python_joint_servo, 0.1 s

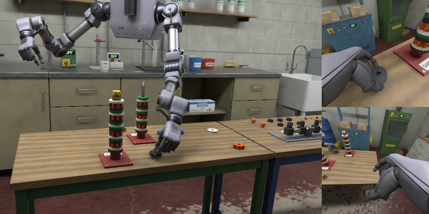R joints 13 45 115 73 -82 16, 483 -317 323, -18 42 -89, 95 31 -5, 40, tips 15 9 124, 24 84 126, 5 43 74, -11 40 66, -27 38 59. L joints 25 13 50 28 -35 20, 617 365 22, 18 -42 -89, -88 -47 5, 32, tips 15 -12 124, 23 -73 126, 5 -44 71, -11 -40 63, -27 -37 57. Torso joints 622. Base. Camera 1703 709 493, -93 -29 -24, -31 95 6
right.servo_j([0.231, 0.783, 2.012, 1.267, -1.439, 0.282])
right.gripper.move(0.040)
right.move_thumb(0.015, 0.009, 0.124)
right.move_index(0.024, 0.084, 0.126)
right.move_middle(0.005, 0.043, 0.074)
right.move_ring(-0.011, 0.040, 0.066)
right.move_little(-0.027, 0.038, 0.059)
left.servo_j([0.437, 0.228, 0.875, 0.482, -0.618, 0.343])
left.gripper.move(0.032)
left.move_thumb(0.015, -0.012, 0.124)
left.move_index(0.023, -0.073, 0.126)
left.move_middle(0.005, -0.044, 0.071)
left.move_ring(-0.011, -0.040, 0.063)
left.move_little(-0.027, -0.037, 0.057)
torso.move(0.622)
base.move(0.000, 0.000, 0.000)

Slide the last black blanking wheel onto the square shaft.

right.gripper.move(0.039)
right.move_index(0.023, 0.084, 0.125)
right.move_middle(0.005, 0.043, 0.073)
left.servo_j([0.339, 0.250, 1.128, 0.451, -0.765, 0.418])
left.gripper.move(0.017)
left.move_thumb(0.016, -0.020, 0.124)
left.move_index(0.022, -0.065, 0.124)
left.move_middle(0.005, -0.044, 0.068)
left.move_ring(-0.011, -0.040, 0.060)
left.move_little(-0.027, -0.037, 0.056)
